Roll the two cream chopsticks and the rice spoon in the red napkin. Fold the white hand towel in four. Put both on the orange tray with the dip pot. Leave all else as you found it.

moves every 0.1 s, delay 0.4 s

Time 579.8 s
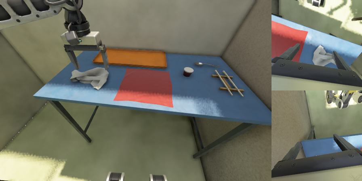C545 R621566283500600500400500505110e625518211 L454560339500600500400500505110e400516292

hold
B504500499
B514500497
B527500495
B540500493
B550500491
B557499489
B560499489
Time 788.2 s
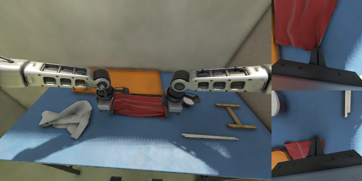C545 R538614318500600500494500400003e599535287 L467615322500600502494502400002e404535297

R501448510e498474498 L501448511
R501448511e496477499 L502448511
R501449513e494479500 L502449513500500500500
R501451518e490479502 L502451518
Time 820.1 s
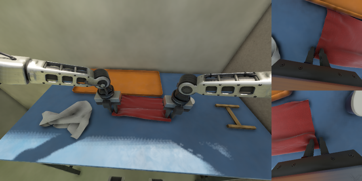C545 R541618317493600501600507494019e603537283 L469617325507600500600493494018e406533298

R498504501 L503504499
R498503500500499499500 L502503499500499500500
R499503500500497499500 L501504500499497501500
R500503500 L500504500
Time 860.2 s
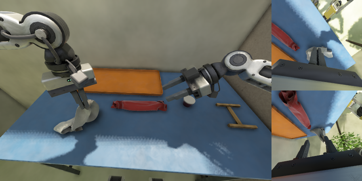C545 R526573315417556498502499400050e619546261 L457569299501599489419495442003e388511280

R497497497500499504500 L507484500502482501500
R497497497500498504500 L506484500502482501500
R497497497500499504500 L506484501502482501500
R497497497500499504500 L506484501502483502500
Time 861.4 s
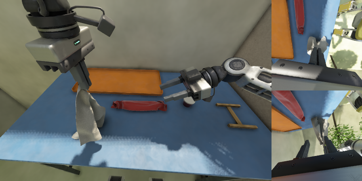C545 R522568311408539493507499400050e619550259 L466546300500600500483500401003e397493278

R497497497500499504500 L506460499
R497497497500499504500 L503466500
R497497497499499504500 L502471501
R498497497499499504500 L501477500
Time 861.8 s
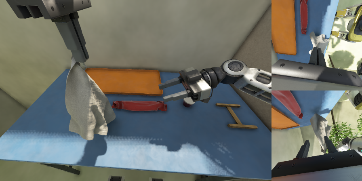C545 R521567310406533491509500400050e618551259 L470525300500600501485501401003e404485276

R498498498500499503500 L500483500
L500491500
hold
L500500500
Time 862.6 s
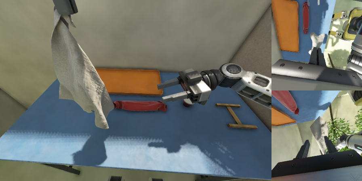C545 R519565308404526489511500401050e618553259 L471509300500600500485500401003e409480275

hold
hold
hold
hold
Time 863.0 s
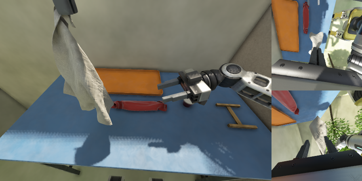C545 R519565308404526489511500401050e618553259 L471509300500600500485500401003e409480275

hold
hold
hold
hold
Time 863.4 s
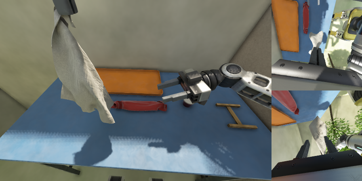C545 R519565308404526489511500401050e618553259 L471509300500600500485500401003e409480275

hold
hold
hold
hold
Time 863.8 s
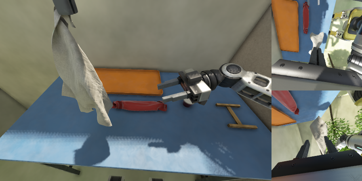C545 R519565308404526489511500401050e618553259 L471509300500600500485500401003e409480275

hold
hold
hold
hold
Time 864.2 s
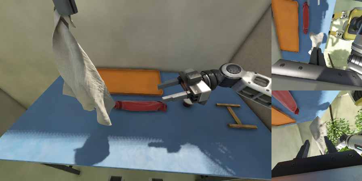C545 R519565308404526489511500401050e618553259 L471509300500600500485500401003e409480275

hold
hold
hold
hold
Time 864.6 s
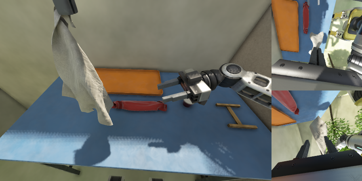C545 R519565308404526489511500401050e618553259 L471509300500600500485500401003e409480275

hold
hold
hold
hold
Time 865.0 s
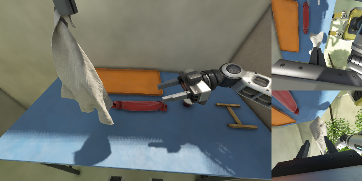C545 R519565308404526489511500401050e618553259 L471509300500600500485500401003e409480275

hold
hold
hold
hold
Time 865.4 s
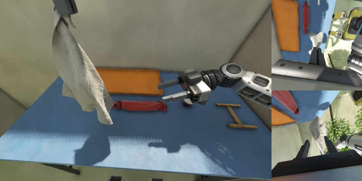C545 R519565308404526489511500401050e618553259 L471509300500600500485500401003e409480275

hold
hold
hold
hold
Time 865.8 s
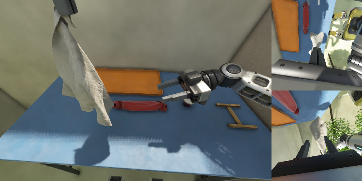C545 R519565308404526489511500401050e618553259 L471509300500600500485500401003e409480275

R500499501 L500500500500504500500e501499498
R500499502500499500500 L500500499500509500500
R500498503 L500501499500514500500
R500498503500499500500 L499501499500517500500
R500498503500498500500 L499501498500518500500e499500500
R500498503 L500501498500518500500e499496496
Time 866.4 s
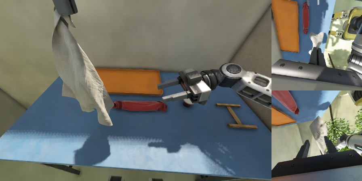C545 R519565308404526489511500401050e618553259 L471509300500600500480500402003e409480275

R500498503500499500500 L500501498500517500500
R501498504500498500500 L499501499500517500500
R501498504 L499501499500518500500e499503502
R500498503500499500500 L499501498500518500500e500499498
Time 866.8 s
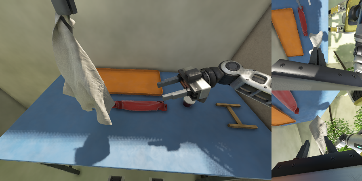C545 R519564310404526487514500401050e617553261 L471509299500600500456500410003e408481275

R500498503500498500500 L500501498500517500500e500497496
R500498503 L500501498500517500500
R500498503500499500500 L499501499500518501500
R500498503500498500500 L499501499500518500500
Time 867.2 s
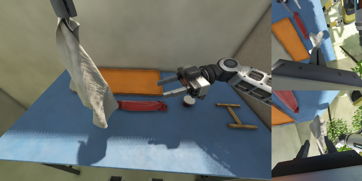C545 R519563311405526485516500401050e616554262 L471510298500600500436500423003e408482276

R500498504 L500501498500517500500e499502502
R500498504500499500500 L499501498500517500500e499498498
R500498503500498500500 L500500498500518500500e499497496
R500498503 L500501499500518500500
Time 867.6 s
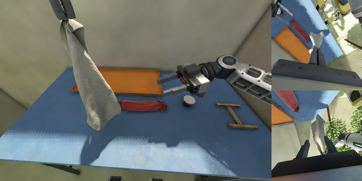C545 R519562313405526482518500402050e614554265 L471510298500600500416500446003e407483276

R500498503500499500500 L500501499500517500500
R500498503500498500500 L500501498500517500500e499503502
R500498503e498496505 L499501498500518500500e499499498
R501498503500499500500 L499501499500518500500e499497496
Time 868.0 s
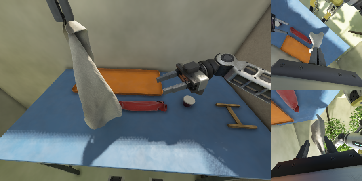C545 R519562314406526480521500402050e613554267 L470511297500600500405500468003e407482276

R501498503500499500500 L500501498500517500500
R500499503500498500500 L500501498500517500500
R500498504500498500500 L499501499500518500500e499503503
R500498504 L499501499500518500500e499500498
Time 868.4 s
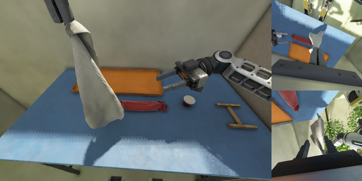C545 R519561315406526478523500403050e612553269 L470511296500600500400500495003e406483276

R500498503500499500500 L500501498500517500500e499498496
R500498503500498500500 L500500498500517500500
R500498503500498500500 L499500499500518500500
R500498504500498500500 L499501499500518500500e499503503
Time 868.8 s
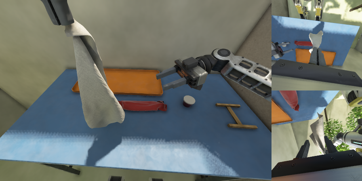C545 R520560317407526475526500403050e611553271 L470512296500600500403500525003e406484276

R500498504 L500501498500517500500
R500498503500499500500 L500501498500517500500
R500498503500498500500 L499501499500518500500
R500498503 L499501499500517500500
